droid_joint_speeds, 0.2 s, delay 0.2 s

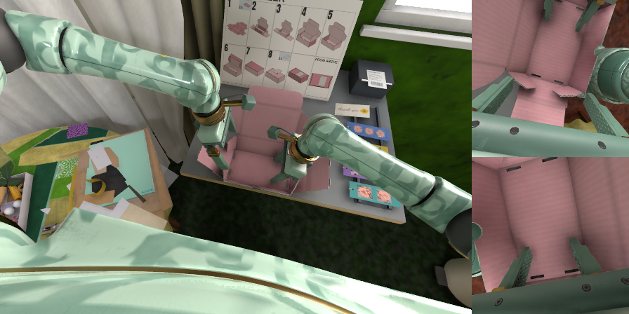R joints 50 27 -70 98 84 -89 -2, 413 -40 819, 0 32 -95, 100 2 0, 60. L joints 93 39 -110 114 99 -65 8, 407 103 906, 1 -27 -96, -100 -7 1, 110. Torso joints 354. Base. Camera 125 14 1373, 48 11 -87, 23 -97 0

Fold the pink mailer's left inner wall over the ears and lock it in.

[0.30, 0.25, -0.02, 0.33, 0.41, -0.37, 0.33, 0.09, -0.19, 0.67, 0.09, 0.07, 0.16, 0.47, 0.35, 0.36, 0.000, 0.000, 0.000, 0.00]
